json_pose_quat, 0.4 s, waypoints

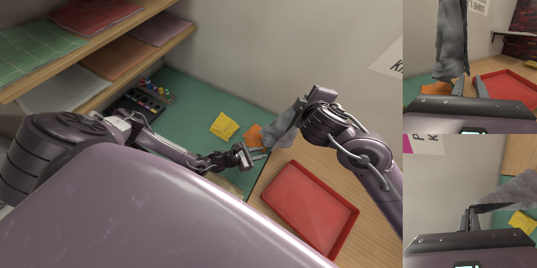R 590 -33 456, 87 15 -46, -45 -8 -89, 2. L 486 -12 205, 76 -63 -17, -64 -77 0, 24. Base. Head 35 59. Camera 111 39 837, 41 29 -86, 57 -82 0
{"right": {"position": [0.590, -0.033, 0.456], "rotation": [0.397, -0.656, 0.549, -0.334], "gripper": 0.002}, "left": {"position": [0.486, -0.012, 0.205], "rotation": [0.217, 0.720, -0.261, 0.605], "gripper": 0.024}, "base": [0.000, 0.000, 0.000], "head": [0.608, 1.037]}

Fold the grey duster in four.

{"right": {"position": [0.589, -0.033, 0.455], "gripper": 0.000}, "left": {"position": [0.497, -0.021, 0.201], "rotation": [0.220, 0.719, -0.264, 0.604], "gripper": 0.023}}
